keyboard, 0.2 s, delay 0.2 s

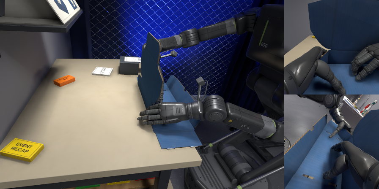R 104 416 717, 8 100 -3, 10 -4 -99, 95, tips 14 -7 123, 21 102 125, 3 104 126, -13 104 122, -28 102 103. L 82 411 575, -47 65 60, 88 27 40, 96, tips 22 33 113, 18 -76 125, 4 -106 125, -14 -121 117, -32 -112 97. Base. Camera 1234, 4 50 86, 100 -8 0

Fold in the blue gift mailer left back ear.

R> d5 r16 w12 k1 e4 l1 x24 thumb 1 14 -1 index 0 -1 1 ring 0 -2 0 little 0 -2 1 L> d1 r1 s1 thumb 10 -2 2 index 4 -6 0
